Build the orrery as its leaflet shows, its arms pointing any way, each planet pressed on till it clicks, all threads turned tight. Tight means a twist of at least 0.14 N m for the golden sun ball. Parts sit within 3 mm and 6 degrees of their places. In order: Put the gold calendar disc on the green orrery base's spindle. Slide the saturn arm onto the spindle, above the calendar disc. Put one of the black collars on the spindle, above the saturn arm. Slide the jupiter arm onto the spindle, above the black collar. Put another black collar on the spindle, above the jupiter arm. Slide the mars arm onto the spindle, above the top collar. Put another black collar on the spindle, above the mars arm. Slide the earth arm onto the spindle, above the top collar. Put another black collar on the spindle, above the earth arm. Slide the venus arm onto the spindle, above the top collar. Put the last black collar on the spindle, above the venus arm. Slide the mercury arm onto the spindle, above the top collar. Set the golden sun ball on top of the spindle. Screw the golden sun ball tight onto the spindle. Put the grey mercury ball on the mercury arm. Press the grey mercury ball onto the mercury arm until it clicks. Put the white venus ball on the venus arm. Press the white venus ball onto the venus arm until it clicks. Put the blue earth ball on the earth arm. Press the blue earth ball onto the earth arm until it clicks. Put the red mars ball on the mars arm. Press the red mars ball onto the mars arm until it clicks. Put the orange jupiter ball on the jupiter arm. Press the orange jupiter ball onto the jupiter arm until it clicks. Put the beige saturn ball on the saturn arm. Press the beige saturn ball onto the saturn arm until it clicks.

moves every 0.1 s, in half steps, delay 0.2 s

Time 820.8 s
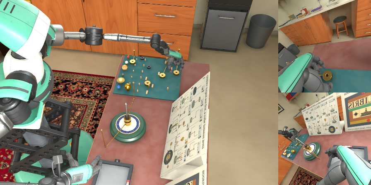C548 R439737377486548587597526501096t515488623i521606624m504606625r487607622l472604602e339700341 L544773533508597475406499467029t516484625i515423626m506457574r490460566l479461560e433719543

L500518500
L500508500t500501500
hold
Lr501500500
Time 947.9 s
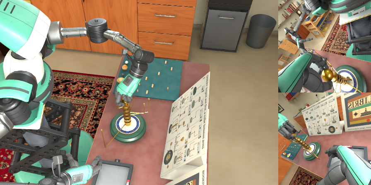C548 R439737377486548587597526501096t515488623i521606624m504606625r487607622l472604602e339699341 L477726439501600500562499578035t517481625i525432626m507430625r490457556l478458551e444689520

L500502503497396500500t498502500r500503505l501502505
L500500503497398500500t499498500r500501506l500501503
L499500502497402500500l501502504e473436545
L499502502497406500500t499498500r500500504l501502503
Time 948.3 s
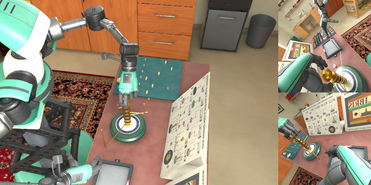C548 R439737377486548587597526501096t515488623i521606624m504606625r487607622l472604602e339699341 L477726440500600501491500600046t516484625i524424626m507424625r490460561l479460555e439683538

L502502501497408500500l501501503
L502502501498408499500r500500502l500500502
L502500501498406499500e491436461
L500500500498402499500
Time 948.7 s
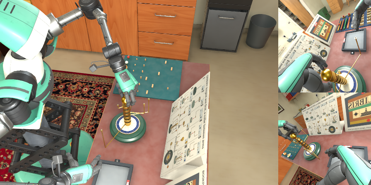C548 R439737377486548587597526501096t515488623i521606624m504606625r487607622l472604602e339699341 L477726440500600500430500572044t515483625i524424626m507424625r490460565l479461559e435669539

L500500500500398500500t500499500i500503500m499501500e500452425
L500502500500396500500t500495500i500506500m499505500
L500502500500394500500i500506500e502472400
L498502499500394500500t500495500i500507500m500505500
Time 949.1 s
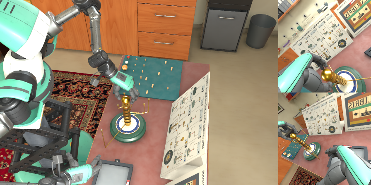C548 R439737377486548587597526501096t515488623i521606624m504606625r487607622l472604602e339699341 L477726440500600498400500506041t515481625i524426626m506425625r490460566l479461559e436660525

L498500499501396498500t501500500i500507500m500505500e508512403
L497502497502396501500t501500500i500507500m500505500e524562414
L496504499500396503500m500505500e527580424
L494504501500430503500t500495499i499504499m500502499
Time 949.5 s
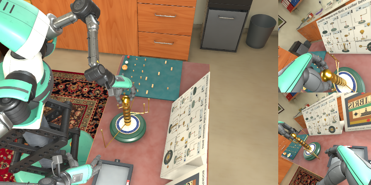C548 R439737377486548587597526501096t515488623i521606624m504606625r487607622l472604602e339699341 L477725440501600498424500435032t515479625i524433626m506431626r490460566l479461559e438664506

L493504499502478501500t501488498i499506498m500504498r500500498l500499498
L493502499503514503500t501483496i499509497m500507497r500500497l501500497
L494502501503534503500m500508497l501500497
L496502502502558501500i498510497r500500497l501499498
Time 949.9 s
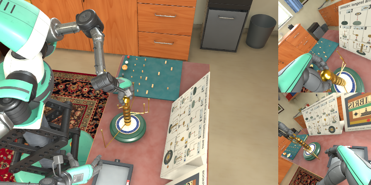C548 R439737377486548587597526501096t515488623i521606624m504606625r487607622l472604602e339699341 L478726440501600499442500418029t516476624i524434626m506432625r490460564l479461557e440670501

L497502503500584503500t499486497r500500497l500500498
L497502503503600503500l500500498
L497502503503604503500r500500497l500500498e495496594
L499502504503604503500
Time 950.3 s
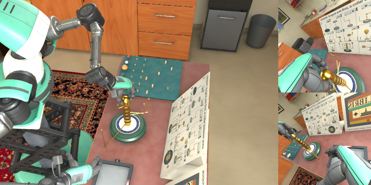C548 R439737377486548587597526501096t515488623i521606624m504606625r487607622l472604602e339699341 L477726440501600499408500461028t517477624i524435626m506432625r490460561l479460555e440668514

L499502504502606501500t498486497r500499497l500499498
L499502504503606500500e488528586
L501504506501604498500
L502504504500602500500r499499499l500499499
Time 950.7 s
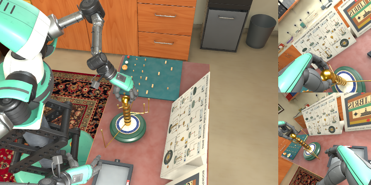C548 R439737377486548587597526501096t515488623i521606624m504606625r487607622l472604602e338699341 L477726439500600500407500537028t517477624i524435626m506432625r491459558l479460552e439672533

L502504504502598501500e496542536
L503504503502596501500
L503504503500594500500r500499499l500499499
L504504501499596502500
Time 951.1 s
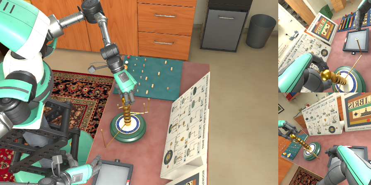C548 R439737377486548587597526501096t515488623i521606624m504606625r487607622l472604602e339699341 L477726439500600501454500589028t516477624i524435626m506433625r490459557l478459552e438681541

L504504501502602501500
L504504498502606501500e523530428
L504504498500606503500t497485496i499508498m500506498r500499500e521506411
L504502498500606503500
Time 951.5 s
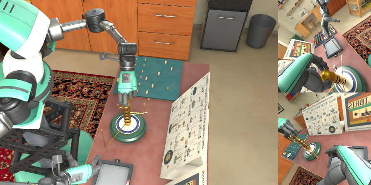C548 R438737377486548586597526501096t515488623i521606624m504606625r487607622l472604602e339699341 L476726440501600501525499597028t517477624i524435625m506433625r490458556l478458551e442690531

L503502497500606500500
L502502494499590502500e503480393
L502502494500550503500t495485496
L502502494500518500500
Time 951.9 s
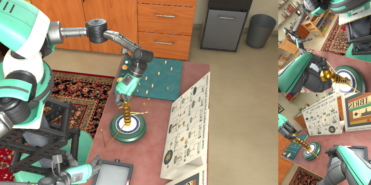C548 R439737378486548586597526501096t515488623i521606624m504606625r487607622l472604602e339699341 L477726440501600500583500556028t517477624i525435626m506433625r490457556l478458551e444689511

hold
hold
L501502493499496502500t497491498i499505499m500504499
L502502491499488502500t500499500i500501500m500501500
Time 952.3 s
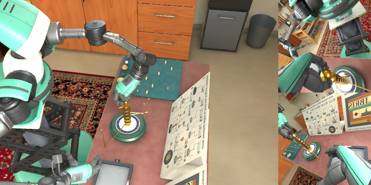C548 R438737378486548586597526501096t515488623i521606624m504606625r487607622l472604602e339699341 L477726440501600500587499550028t517477624i525435626m506433625r490457556l478458551e444688508

L502502491497474500500t500501500i500499500m500499500
L502502494497460500500t500501500i499499500m500498500
L501502498497434500500t499501500i499498500m500497500e497498576
L499502502497410500500t499501500i500498500m500497500
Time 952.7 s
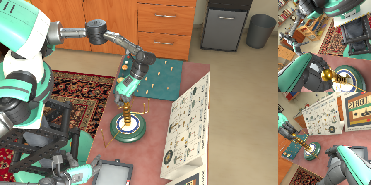C548 R439737377486548587597526501096t515488623i521606624m504606625r487607622l472604602e339699341 L477726439501600500576499565032t518480625i525433626m506432625r490457556l478458551e445689514

L497502503497400500500t499506500i500491499m500493500r500501502l500501502
L497502503497398500500t498506499i499491499r500503504l500501503e476472592
L500502503497398500500t498504499r500502506l500502503
L502502501497400500500t499499500i499498500r500501504l501502505e472438552
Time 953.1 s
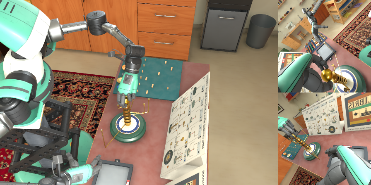C548 R439737377486548587597526501096t515488623i521606624m504606625r487607622l472604602e339699341 L477726440501600501516499599044t517484624i525426625m507425625r490458558l478459552e441686533

L500500500496404499500r500500502l501501503
L500500503497408497500r500500502l500500503
L500502503498410499500r500500502l500500502
L500502503499408502500r500500502e490436465
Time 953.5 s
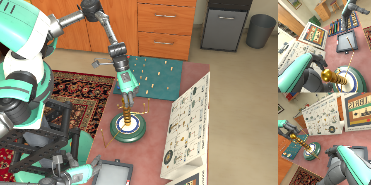C548 R439737377486548587597526501096t515488623i521606624m504606625r487607622l472604602e339699341 L477726440500600500447500585045t516484624i524424625m507424625r490460562l478460557e436673540

L500502500499404502500r500500502
L500500500498398499500r500500502l501500501
L500502500501396498500t499495500i500505500m500505500r500500502l501501502e502460413
L501502498501394498500
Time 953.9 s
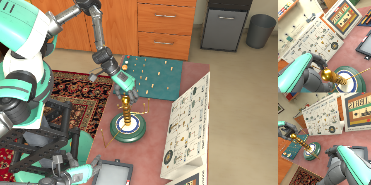C548 R439737377486548587597526501096t515488623i521606624m504606625r487607622l472604602e339699341 L477726440500600498405500531045t516483624i524424625m507424625r490460565l478460558e435662531

L500502500500394500500t500495500i500505500e502482398
L498500499500396500500t500496500i500505500m500505500
L496500499500396500500t500501500i500505500m500505500e519544412
L496502499502394501500i500505500e530584423
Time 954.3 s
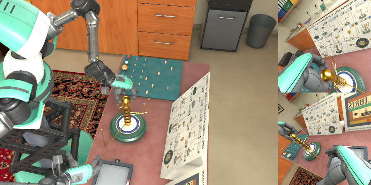C548 R439737377486548587597526501096t515488623i521606624m504606625r487607622l472604602e339699341 L477726440501600498410500456035t515479625i524430625m507429625r490460566l479461560e436658511

L497506500502416504500t500501500i500503500m499500500
L496504499503464503500t501493499i499502499m500503499r500500499l500499499
L493504499502504501500t501486498i499504499m500505498r500500497l500500498
L494502501500528500500t501482496i499507498m500508497l501500497
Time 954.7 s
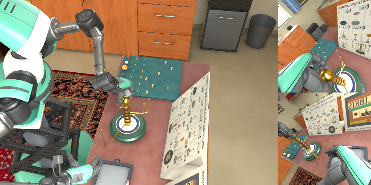C548 R439737377486548587596526501096t515488623i521606624m504606625r487607622l472604602e339699341 L478726440501600499447500416032t515479624i524433626m506431626r490460566l479461560e440670500

L497502503502550501500t501486497r500500497l501500497
L500502503502578501500t499486496i499510497m499510497r500500497
L502502501502596501500t499487497i499509498m500508498r500500497l500500497
L500502503502604501500t499485497m500508498r500500497e496494596
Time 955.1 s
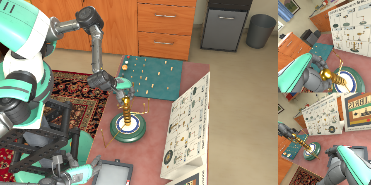C548 R439737377486548587597526501096t515488623i521606624m504606625r487607622l472604602e339699341 L477726440501600499420500440028t516476624i524433625m506432625r490460562l479461556e440668508

L500502503502606501500t499484496r500500497l500500498
L500502503503604500500r500499497l500499498
L500504503502604501500l500499498e489526589
L500504503502604501500
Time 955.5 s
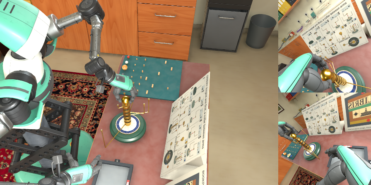C548 R439737377486548587597526501096t515488623i521606624m504606625r487607622l472604602e339699341 L477726440500600500401500512028t516476624i524434625m506432625r491460559l479461554e439670527

L502504501500604500500r499499498l500499499
L502504501500600500500e494542545
L502504501500596500500
L503504500500594500500t498485496r500498499l500499499
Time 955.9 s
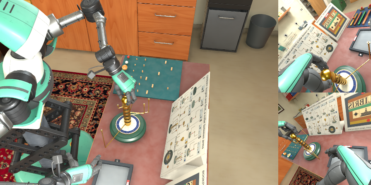C548 R439737377486548587597526501096t515488623i521606624m504606625r487607622l472604602e339699341 L477726440500600500436500577028t516476624i524434625m506432625r490459557l478459552e437677540

L503504500499596502500
L504504498500600503500
L503504497502604501500e524534434
L503504497500606500500e522512417
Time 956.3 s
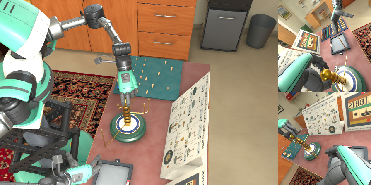C548 R439737377486548586597526501096t515488623i521606624m504606625r487607622l472604602e339699341 L477726440500600500501500600028t516477624i524434625m506433625r490457556l478458551e440688536

L503502497500606500500
L501502496502604501500
L501502496502598501500e506482383
L499502494500564503500
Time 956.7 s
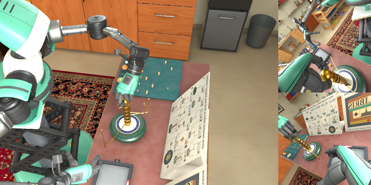C548 R439737377486548586597526501096t515488623i521606624m504606625r487607622l472604602e339699341 L477726440501600500570499572028t516477624i524434625m506433625r490457556l478458551e444691517

hold
Lt496483496m500505498
hold
Lt497487498i499505499m500504499
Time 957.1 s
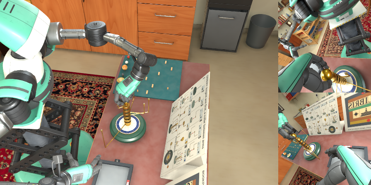C548 R439737378486548586597526501096t515488623i521606624m504606625r487607622l472604602e339699341 L477726440500600499587500550028t517477624i525434625m506434625r490457556l478458551e444689508

L499500494500496500500t499496500i500502500m500502500
L499500494500488500500t501501500i500499500m500499500
L501500496498476499500i500499500e501494530
L500502497497460500500t500501500i499498500m500498500
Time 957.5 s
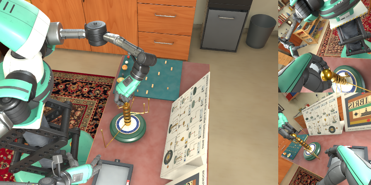C548 R439737377486548587597526501096t515488623i521606624m504606625r487607622l472604602e339699341 L477726440500600500584500554030t516478625i525433626m506433625r490457556l478458551e444689509

L500502500497434500500t500501500i500498500m500497500
L500500503497410500500t500504500i500493500m500492500r500501501l500501501e491494596
L499500504497398500500t500505499i500492500m500492500r500501502
L499500504497396500500t499504499i499494500r500502506l501502505e476470592
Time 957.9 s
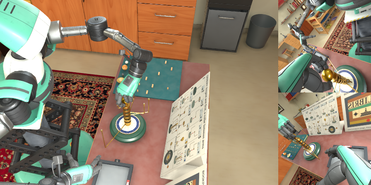C548 R439737377486548587597526501096t515488623i521606624m504606625r487607622l472604602e339699341 L477726439501600500552499586037t516481625i525430626m506430625r490457556l478458551e444689524

L499502502497398500500t499500500r500501504l501501504
L502502501497400500500t499498500r500503504e472440552
L502502501496404499500r500501505l501501503
L500500503497408497500
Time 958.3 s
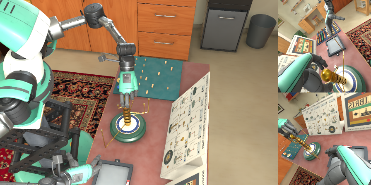C548 R439737377486548587597526501096t515488623i521606624m504606625r487607622l472604602e339699341 L477726440500600500479499598045t515484624i524424626m506424625r490459561l479460555e438680539

L499502502498408499500l500501503e482424485
L502502501500408500500
L502502501500404500500r500500501
L501502498498400499500e499452429
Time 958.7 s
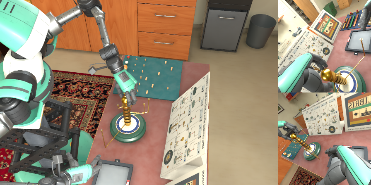C548 R439737377486548587597526501096t515488623i521606624m504606625r487607622l472604602e339699341 L477726440500600499422500563044t515483624i524424626m506424625r490460565l479461559e435665537

L501500498500396497500t500495500i500506500m500505500
L500500500501394498500e502472403
L500502500500394500500i500506500m500505500
L498502499500396500500t500496500i500506500m500505500
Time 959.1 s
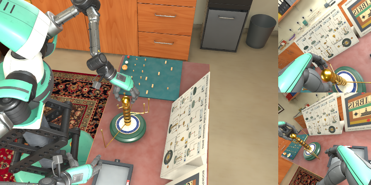C548 R439737377486548587597526501096t515488623i521606624m504606625r487607622l472604602e339699341 L477726440500600498400500493037t515480624i524428626m506427625r490460566l479461559e435658521

L498500499500396500500t500501500i500506500m500505500e519544414
L496502499502396501500i500506500m500505500e526574425
L494504501502418501500t500497499i500502499m500501499
Lt501491498i499505498m500503498r500500499l500499499
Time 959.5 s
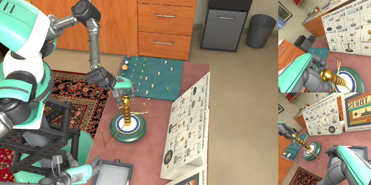C548 R439737377486548587597526501096t515488623i521606624m504606625r487607622l472604602e339699341 L477726440501600498433500425032t515480624i524433626m506431626r490460566l479461559e439666503

L494502501502504501500t501485497i499507497m500506497r500500497l501499498
L496502502502528501500t501485497i498509497m500508497l501499497
L497500500502546501500r500500497e508504538
L497500500503566503500r500500497l500500498
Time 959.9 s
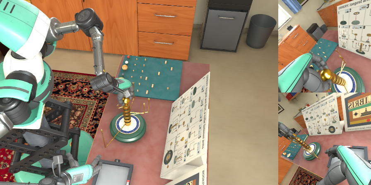C548 R439737377486548587597526501096t515488623i521606624m504606625r487607622l472604602e339699341 L477727440501600499439500421028t516476624i524434625m506432625r490460564l479460557e439668502

L499502502503578503500i499509498r500500497l500500498
L499500502502584501500t499487497r500500497l500500498
L499500502502568501500
L499502502500536500500r500499497l500499498
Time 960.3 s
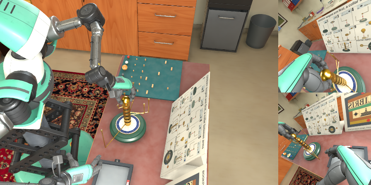C548 R439737377486548587597526501096t515488623i521606624m504606625r487607622l472604602e339699341 L477726440500600499407500463028t516476624i524434625m506432625r490460560l479460554e441669515

hold
hold
L500502503502546501500t498489498i499507498m500506499r499499498l500499498
L500502503502592501500t498491498i499506498m500505499
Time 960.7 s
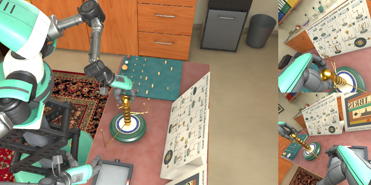C548 R439737377486548587597526501096t515488623i521606624m504606625r487607622l472604602e339699341 L477726440501600499402500478028t516476624i524434625m507432625r490459558l478459553e440669519

L500502503503610500500t499489498
L500502503501604498500t499487497i499507498m499506498r500498499e486528577
L502502504498566499500t499486497m499507498
L502502504498524499500
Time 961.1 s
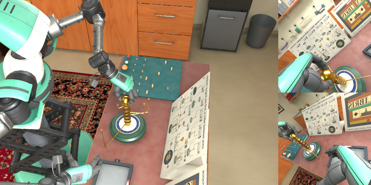C548 R439737377486548587597526501096t515488623i521606624m504606625r487607622l472604602e339699341 L477726440500600500412500547028t515477624i524434625m507432625r490458556l478459551e439675535

L503502503500504500500i498508498
hold
hold
L503502503502540501500
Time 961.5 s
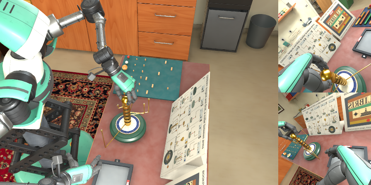C548 R439737377486548587597526501096t515488623i521606624m504606625r487607622l472604602e339699341 L477726440500600499418501557028t516477624i524435625m506432625r490457556l478459551e438676538

L502502501502580501500
L503502503500594500500
L502504501500596500500
L503502500500580500500
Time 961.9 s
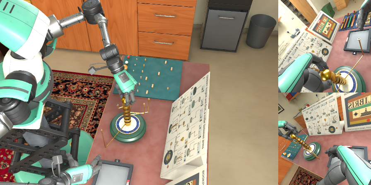C548 R439737377486548587597526501096t515488623i521606624m504606625r487607622l472604602e339699341 L477726440500600500451500587028t516477624i524435625m506432625r490457556l478459551e438682541

L503502500500542500500
hold
L503502500499502502500t497485496i499507498m500505498
hold
